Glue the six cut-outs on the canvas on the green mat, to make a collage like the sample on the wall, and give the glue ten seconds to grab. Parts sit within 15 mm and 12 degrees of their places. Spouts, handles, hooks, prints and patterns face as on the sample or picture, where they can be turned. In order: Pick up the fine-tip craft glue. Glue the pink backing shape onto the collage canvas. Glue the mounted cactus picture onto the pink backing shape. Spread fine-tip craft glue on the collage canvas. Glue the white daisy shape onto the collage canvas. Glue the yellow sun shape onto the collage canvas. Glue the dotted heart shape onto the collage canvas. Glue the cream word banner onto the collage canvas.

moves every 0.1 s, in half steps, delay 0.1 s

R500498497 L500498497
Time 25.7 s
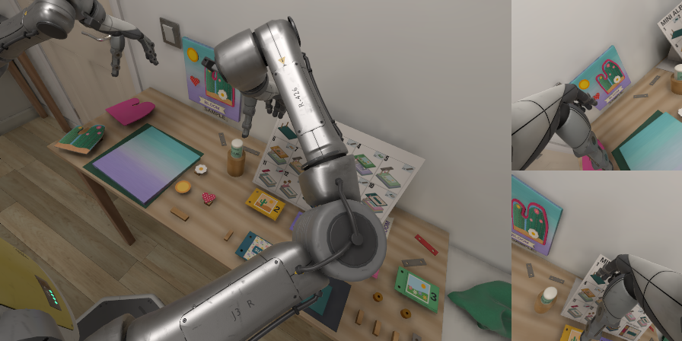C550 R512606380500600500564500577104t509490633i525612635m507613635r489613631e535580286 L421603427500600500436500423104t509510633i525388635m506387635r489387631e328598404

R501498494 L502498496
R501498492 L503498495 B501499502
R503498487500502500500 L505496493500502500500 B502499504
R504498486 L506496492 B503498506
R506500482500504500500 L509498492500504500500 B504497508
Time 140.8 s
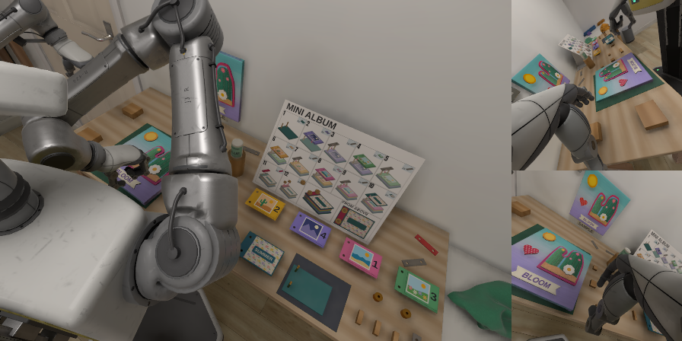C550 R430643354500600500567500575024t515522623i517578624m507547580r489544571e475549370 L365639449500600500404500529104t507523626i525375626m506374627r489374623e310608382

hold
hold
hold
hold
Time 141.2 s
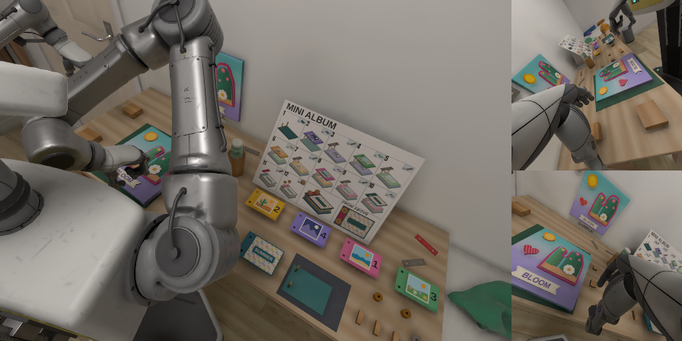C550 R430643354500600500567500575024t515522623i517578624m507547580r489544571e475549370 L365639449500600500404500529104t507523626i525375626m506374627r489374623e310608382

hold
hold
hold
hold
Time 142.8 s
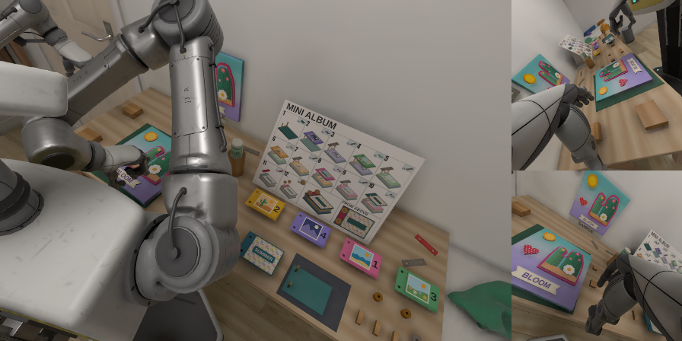C550 R430643354500600500567500575024t515522623i517578624m507547580r489544571e475549370 L365639449500600500404500529104t507523626i525375626m506374627r489374623e310608382

hold
hold
hold
hold
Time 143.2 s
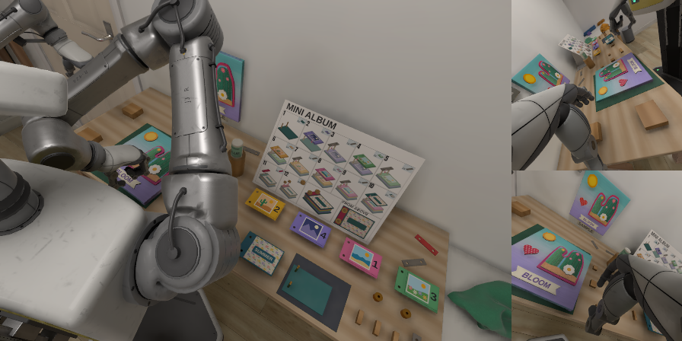C550 R430643354500600500567500575024t515522623i517578624m507547580r489544571e475549370 L365639449500600500404500529104t507523626i525375626m506374627r489374623e310608382

hold
hold
hold
hold
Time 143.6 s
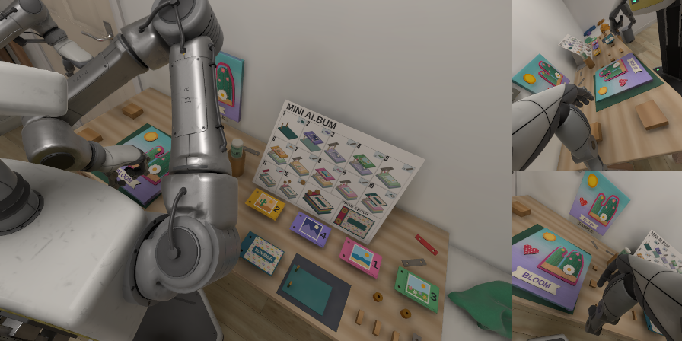C550 R430643354500600500567500575024t515522623i517578624m507547580r489544571e475549370 L365639449500600500404500529104t507523626i525375626m506374627r489374623e310608382

hold
hold
hold
hold
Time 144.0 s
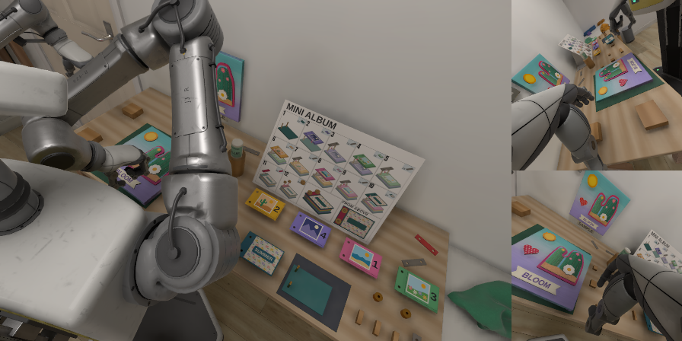C550 R430643354500600500567500575024t515522623i517578624m507547580r489544571e475549370 L365639449500600500404500529104t507523626i525375626m506374627r489374623e310608382

hold
hold
hold
hold
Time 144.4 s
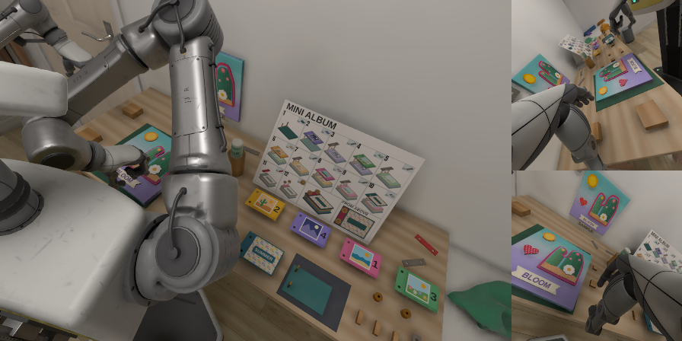C550 R430643354500600500567500575024t515522623i517578624m507547580r489544571e475549370 L365639449500600500404500529104t507523626i525375626m506374627r489374623e310608382

hold
hold
hold
hold
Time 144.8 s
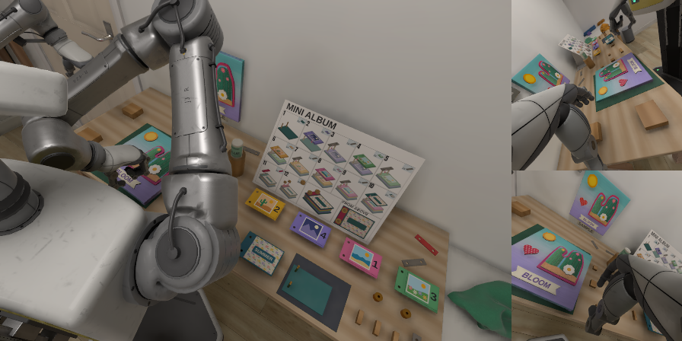C550 R430643354500600500567500575024t515522623i517578624m507547580r489544571e475549370 L365639449500600500404500529104t507523626i525375626m506374627r489374623e310608382

hold
hold
hold
hold
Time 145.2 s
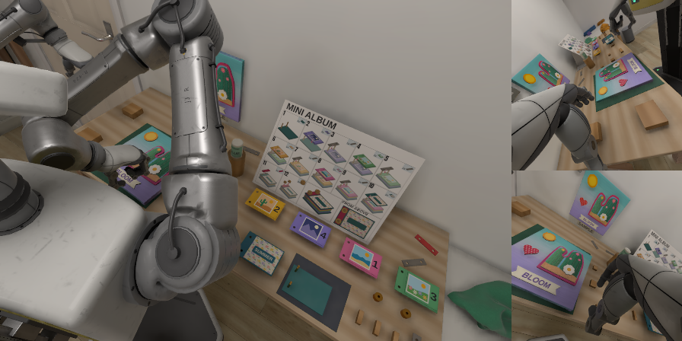C550 R430643354500600500567500575024t515522623i517578624m507547580r489544571e475549370 L365639449500600500404500529104t507523626i525375626m506374627r489374623e310608382

hold
hold
hold
hold
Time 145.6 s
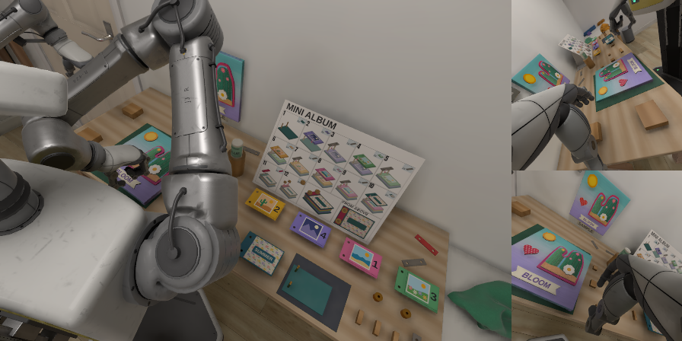C550 R430643354500600500567500575024t515522623i517578624m507547580r489544571e475549370 L365639449500600500404500529104t507523626i525375626m506374627r489374623e310608382

hold
hold
hold
hold
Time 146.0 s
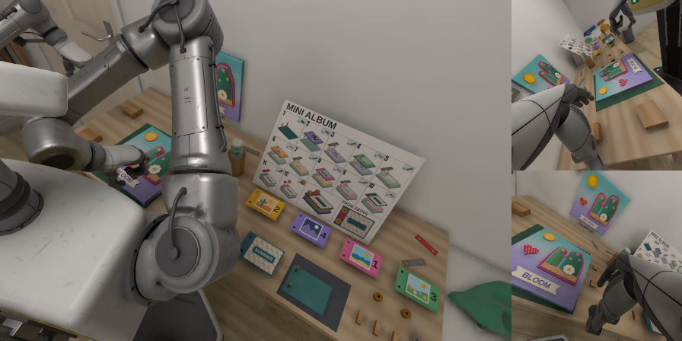C550 R430643354500600500567500575024t515522623i517578624m507547580r489544571e475549370 L365639449500600500404500529104t507523626i525375626m506374627r489374623e310608382

hold
hold
hold
hold
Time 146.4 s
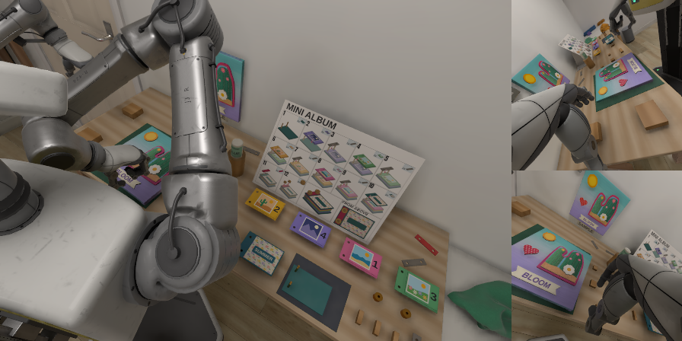C550 R430643354500600500567500575024t515522623i517578624m507547580r489544571e475549370 L365639449500600500404500529104t507523626i525375626m506374627r489374623e310608382

hold
hold
hold
hold
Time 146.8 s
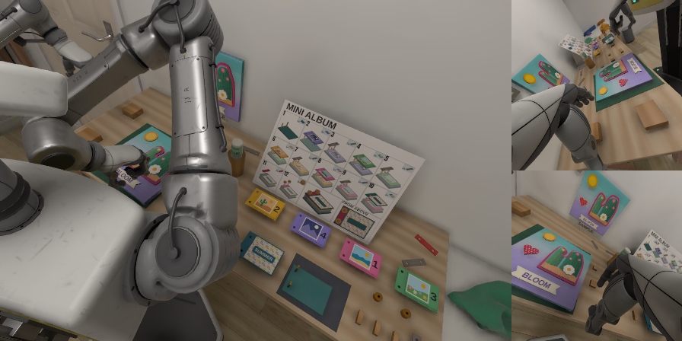C550 R430643354500600500567500575024t515522623i517578624m507547580r489544571e475549370 L365639449500600500404500529104t507523626i525375626m506374627r489374623e310608382

hold
hold
hold
hold
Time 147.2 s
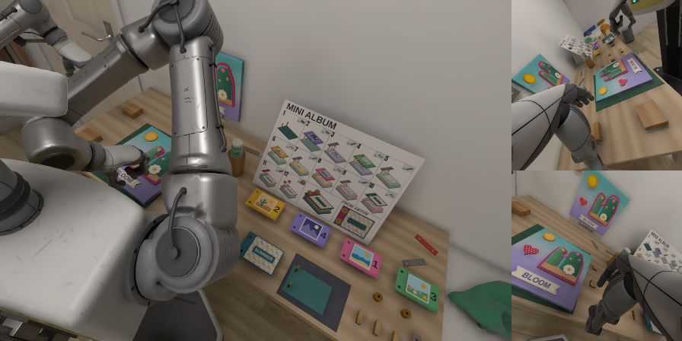C550 R430643354500600500567500575024t515522623i517578624m507547580r489544571e475549370 L365639449500600500404500529104t507523626i525375626m506374627r489374623e310608382

hold
hold
hold
hold
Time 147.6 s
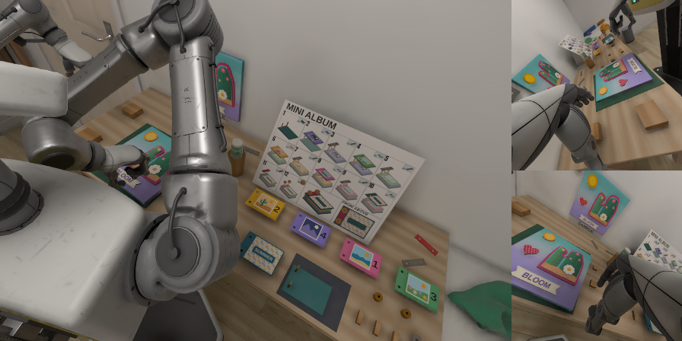C550 R430643354500600500567500575024t515522623i517578624m507547580r489544571e475549370 L365639449500600500404500529104t507523626i525375626m506374627r489374623e310608382

hold
hold
hold
hold
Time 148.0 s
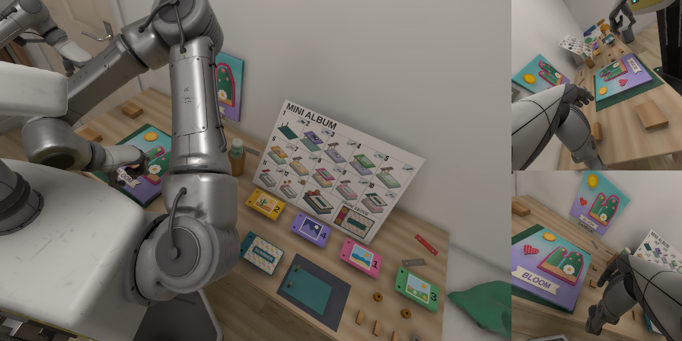C550 R430643354500600500567500575024t515522623i517578624m507547580r489544571e475549370 L365639449500600500404500529104t507523626i525375626m506374627r489374623e310608382

hold
hold
hold
hold
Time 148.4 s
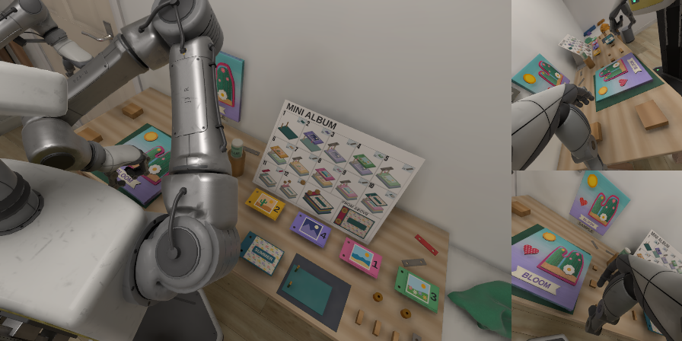C550 R430643354500600500567500575024t515522623i517578624m507547580r489544571e475549370 L365639449500600500404500529104t507523626i525375626m506374627r489374623e310608382

hold
hold
hold
hold
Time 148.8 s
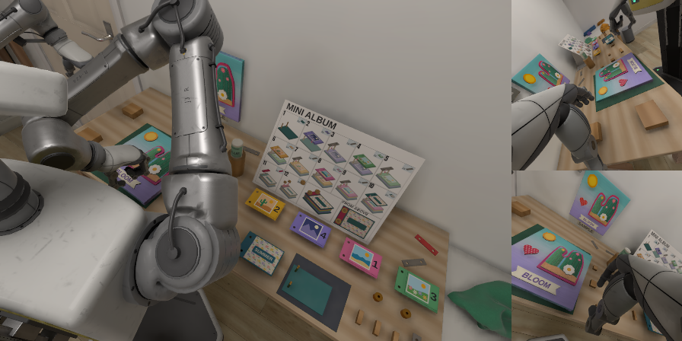C550 R430643354500600500567500575024t515522623i517578624m507547580r489544571e475549370 L365639449500600500404500529104t507523626i525375626m506374627r489374623e310608382

hold
hold
hold
hold
